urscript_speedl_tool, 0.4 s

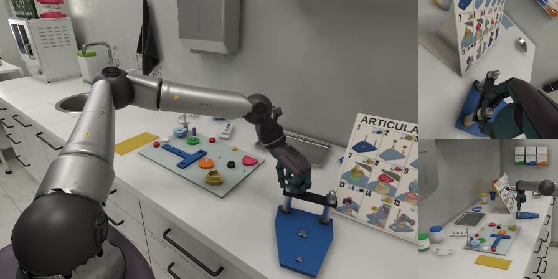R 219 441 544, -2 100 1, 87 2 -50, 19, tips 14 30 124, 24 65 125, 6 63 125, -10 42 56, -22 42 51. Base. Camera 549, 0 48 88, 100 1 0

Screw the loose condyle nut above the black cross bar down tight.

speedl(in_tool([0.000, 0.001, 0.000, 0.00, 0.00, 0.13]), a=5)
rq_move(245)
set_thumb([0.003, 0.017, -0.004])
set_index([-0.002, -0.004, 0.001])
set_middle([0.000, -0.006, -0.002])
set_ring([0.000, 0.000, 0.000])
set_little([-0.001, 0.000, -0.003])
set_base([0.000, 0.000, 0.000])
